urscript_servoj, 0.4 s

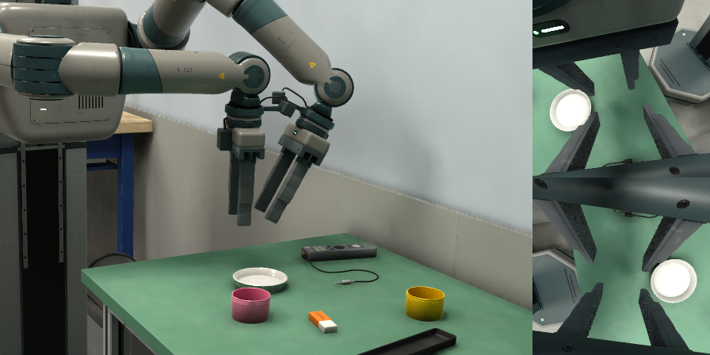R joints 90 -1 -90 75 93 -89 6, 607 120 103, -5 2 -100, 93 -35 -5, 58. L joints 119 -18 147 91 65 74 -161, 616 178 105, -16 -43 -89, -94 35 0, 70. Torso joints 656. Base. Camera 1745 -683 465, -78 59 -21, 60 80 4
servoj([1.5631, -0.0112, -1.5792, 1.3039, 1.6152, -1.5529, 0.1031]) # right
rq_move(140) # right
servoj([2.0725, -0.3209, 2.5619, 1.5896, 1.1421, 1.2908, -2.8061]) # left
rq_move(115) # left
set_torso([0.656])
set_base([0.000, 0.000, 0.0000])

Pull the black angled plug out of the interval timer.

set_base([0.002, 0.007, 0.0054])
